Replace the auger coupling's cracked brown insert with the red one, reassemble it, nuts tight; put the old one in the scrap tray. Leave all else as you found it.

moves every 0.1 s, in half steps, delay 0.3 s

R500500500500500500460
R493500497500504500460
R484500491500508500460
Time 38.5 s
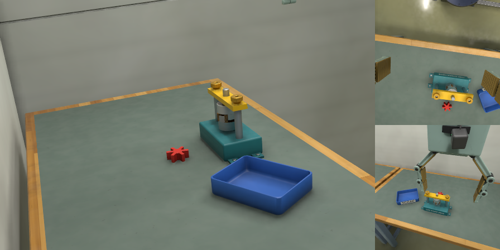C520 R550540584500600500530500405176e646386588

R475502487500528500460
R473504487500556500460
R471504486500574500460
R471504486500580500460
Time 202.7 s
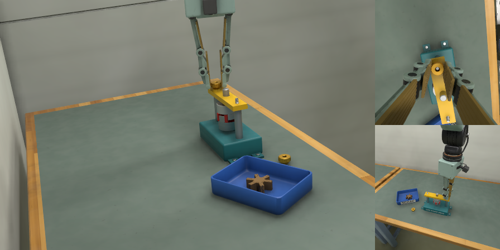C520 R510583567500600500600500497026e595416577

R500500500500584500500
R500500500500584500500
R500500500500584500500
R500500500500584500500
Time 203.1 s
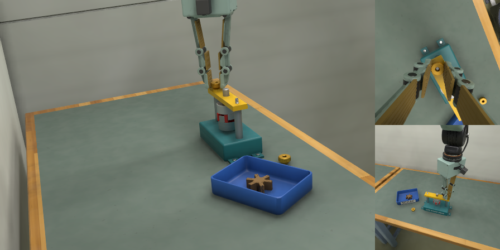C520 R510583567500600500589500454026e595416577

R500500500500584500500
R500500500500586500500
R500500500500586500500
R500500500500584500500
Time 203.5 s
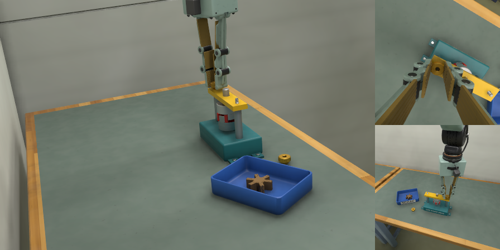C520 R510583567500600500547500412026e595416577

R500500500500584500500
R500500500500584500500
R500500500500584500500
R500500500500584500500
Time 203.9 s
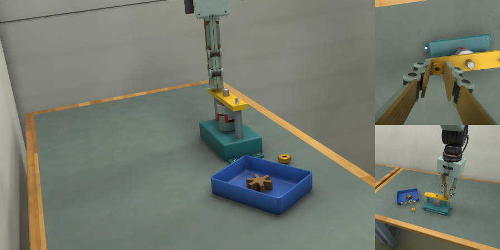C520 R511583567500600500488500401026e595416577

R500500500500586500500
R500500500500588500500
R500500500500580500500
R500500500500568500500
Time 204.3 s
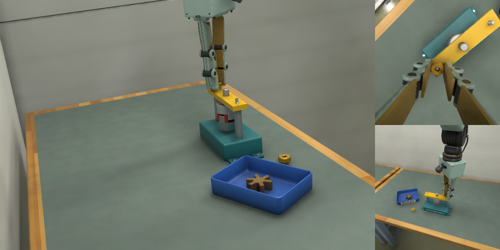C520 R510583567500600500434500424027e595416577

R500500500500560500500
R500500500500558500500
R500500500500558500500
R500500500500558500500
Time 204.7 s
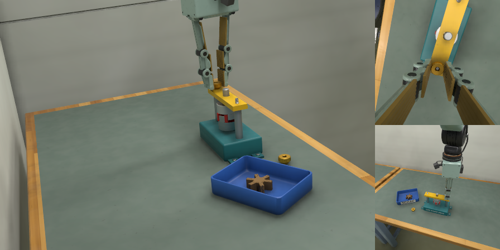C520 R510583567500600500406500465027e595416577

R500500500500556500500
R500500500500558500500
R500500500500544500500
R500500500500522500500
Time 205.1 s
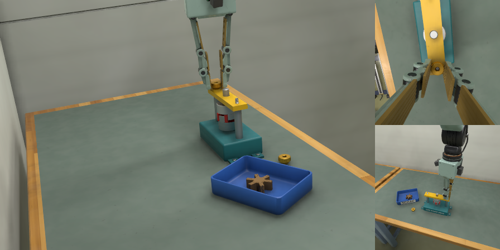C520 R510583567500600500400500505027e595416577

hold
hold
R500500500500512500500
R500500500500522500500
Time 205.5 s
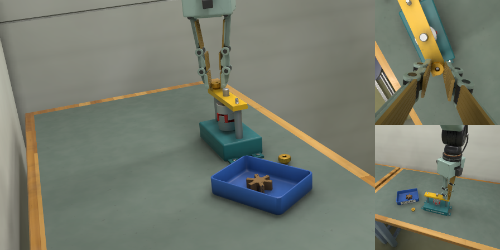C520 R510583567500600500403500524027e595416577

R500500500500528500500
R500500500500526500500
R502500501500516500500
hold
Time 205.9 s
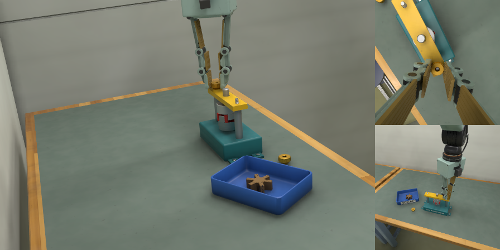C520 R510583567500600500407500535027e595416577

hold
R500500500500504500516
hold
R500500500500502500500
hold
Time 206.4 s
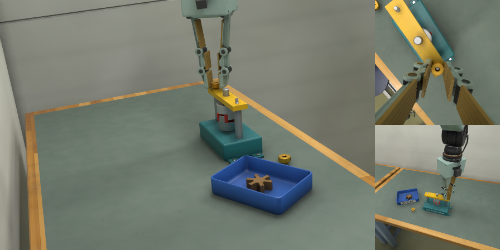C520 R510583567500600500409500541026e595416577

R500496500500498500500
R500480500500482500500
R503458497500460500500
R514444482500438500500
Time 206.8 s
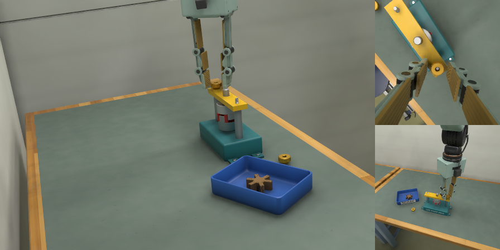C520 R510583567500600500409500542043e595416577

R527444461500424500500
R541464439500416500500
R550486427501414498500
R552508422501414498500
